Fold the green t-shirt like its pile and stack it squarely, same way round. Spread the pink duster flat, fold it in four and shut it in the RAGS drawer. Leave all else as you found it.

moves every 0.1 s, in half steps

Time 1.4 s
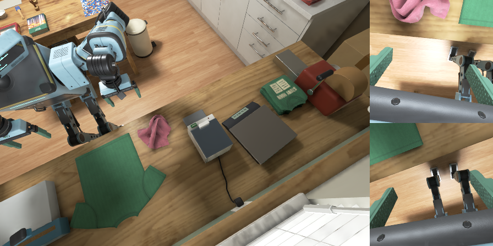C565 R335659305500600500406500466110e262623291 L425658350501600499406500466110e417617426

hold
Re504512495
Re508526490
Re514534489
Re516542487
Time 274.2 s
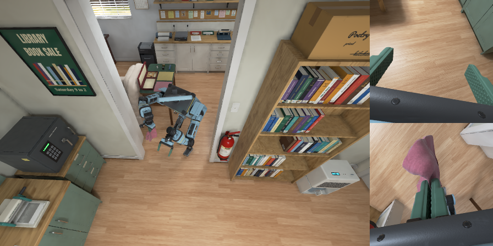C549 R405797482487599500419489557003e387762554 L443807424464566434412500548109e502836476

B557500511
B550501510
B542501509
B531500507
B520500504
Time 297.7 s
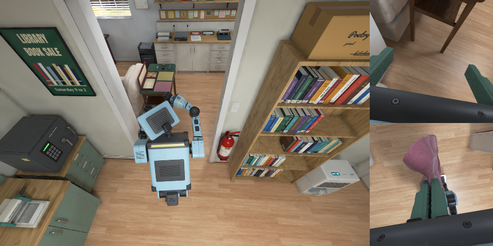C549 R460796558510599507599489503003e518762515 L395806581489565575599500515109e379836507

B566489504
B569489504
B571489505
B571489505
B571488504
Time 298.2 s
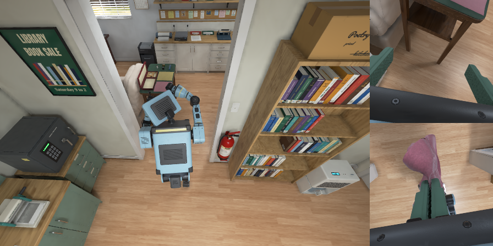C549 R463797596510599508599489505003e521762554 L397807619488566575599500516109e382836544

B569488504
B568489504
B566489504
B565489504
B561490504
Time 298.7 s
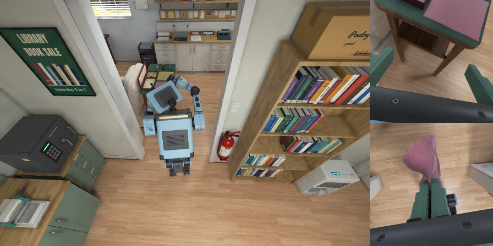C549 R465797633510599508599489506003e523762593 L399807655486566574598500518109e385836580

B557491504
B552492504
B547492503
B543493502
B537494502
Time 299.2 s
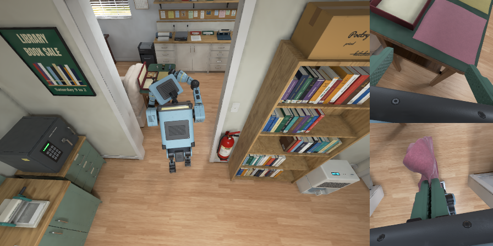C549 R466797662510599508599489508003e525762622 L399807683485566574598500519109e386836607

B530495502
B523496502
B517497501
B511498501
hold
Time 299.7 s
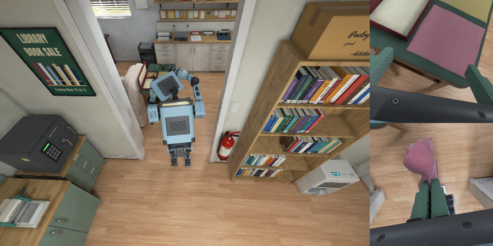C549 R466797674510599508599489508003e525762634 L399807694485566574598500520109e387836619

hold
hold
hold
hold
hold
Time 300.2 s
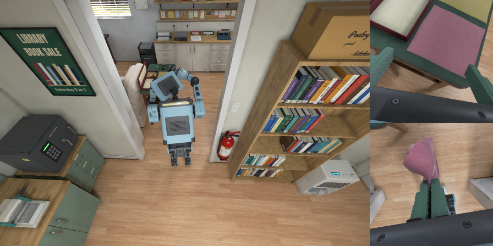C549 R466797674510599508599489508003e525762634 L399807694485566574598500520109e387836619

hold
hold
hold
hold
hold
